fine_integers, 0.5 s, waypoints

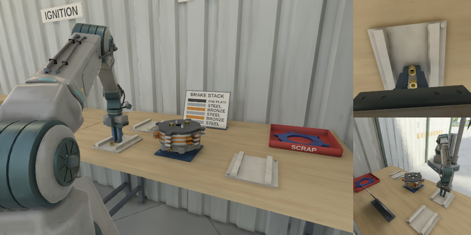R 364 567 22, 0 1 -100, 48 -88 0, 16. Base. Camera 90 -324 370, 55 79 -27, 82 -57 -2
36449,56704,2201,-30375,-7819,-88,1611,0,0,0

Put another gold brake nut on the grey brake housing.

36668,56472,4973,-29760,-9919,-77,43,0,1,1
